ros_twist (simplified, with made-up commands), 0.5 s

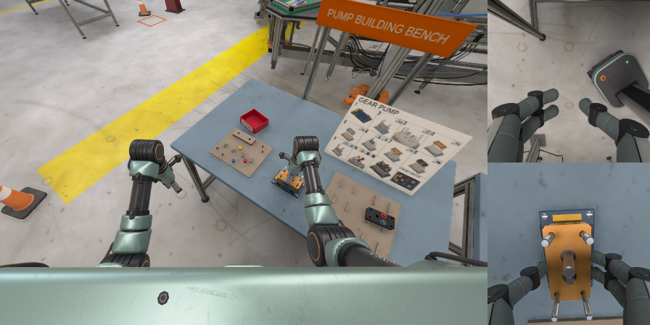R 522 -214 53, 1 0 -100, 81 -58 1, 52, tips 0 -35 145, 12 34 147, -12 34 147. L 445 279 122, 0 0 -100, -63 -77 0, 25, tips 0 22 145, 12 -21 147, -12 -20 147. Base. Head 0 56. Camera 125 0 777, 55 0 -83, 0 -100 0

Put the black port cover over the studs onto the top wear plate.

right_twist: {linear: {x: 0.001, y: -0.001, z: 0.000}, angular: {x: 0.00, y: 0.00, z: 0.00}}
right_gripper: {position: 0.063}
right_thumb: {thumb_x: 0.000, thumb_y: -0.013, thumb_z: 0.000}
right_index: {index_x: 0.000, index_y: 0.008, index_z: 0.000}
right_middle: {middle_x: 0.000, middle_y: 0.008, middle_z: 0.000}
left_twist: {linear: {x: 0.000, y: 0.000, z: 0.000}, angular: {x: 0.00, y: 0.00, z: 0.00}}
left_gripper: {position: 0.025}
left_thumb: {thumb_x: 0.000, thumb_y: 0.000, thumb_z: 0.000}
left_index: {index_x: 0.000, index_y: 0.000, index_z: 0.000}
left_middle: {middle_x: 0.000, middle_y: 0.000, middle_z: 0.000}
cmd_vel: {linear: {x: 0.000, y: 0.000}, angular: {z: 0.000}}
head: {pan: 0.00, tilt: 0.00}
